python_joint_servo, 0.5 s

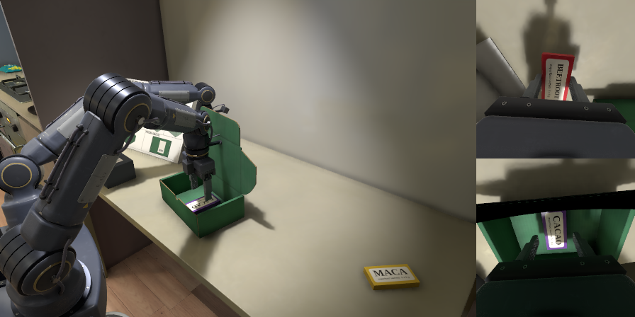R joints -18 39 5 87 -25 64 34, 496 -64 63, 0 0 -100, 3 -100 0, 70. L joints -6 60 2 40 -22 83 6, 660 176 60, 0 0 -100, -7 -100 0, 54. Torso joints 404. Base. Camera 129 -807 599, 50 73 -46, 82 -57 -2
right.servo_j([-0.320, 0.687, 0.096, 1.517, -0.432, 1.116, 0.589])
right.gripper.move(0.070)
left.servo_j([-0.105, 1.050, 0.028, 0.696, -0.376, 1.445, 0.105])
left.gripper.move(0.054)
torso.move(0.404)
base.move(0.000, 0.000, 0.000)

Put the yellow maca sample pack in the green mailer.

right.servo_j([-0.251, 0.464, 0.057, 1.586, -0.447, 1.156, 0.519])
right.gripper.move(0.064)
left.servo_j([-0.147, 0.731, 0.020, 1.085, -0.365, 1.394, 0.191])
left.gripper.move(0.052)
